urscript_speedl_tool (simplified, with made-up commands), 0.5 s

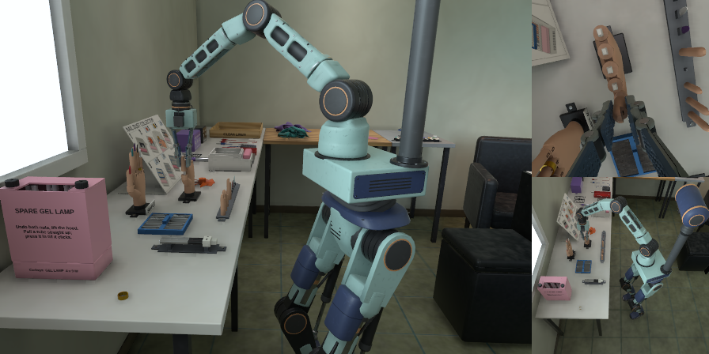R -289 314 1317, 0 100 0, 100 0 -3, 18. Base. Camera 1255, 0 27 96, 100 -1 0

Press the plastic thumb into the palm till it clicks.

speedl(in_tool([0.000, 0.001, 0.021, 0.00, 0.00, 0.00]), a=5)
rq_move(255)
set_base([0.000, 0.000, 0.000])
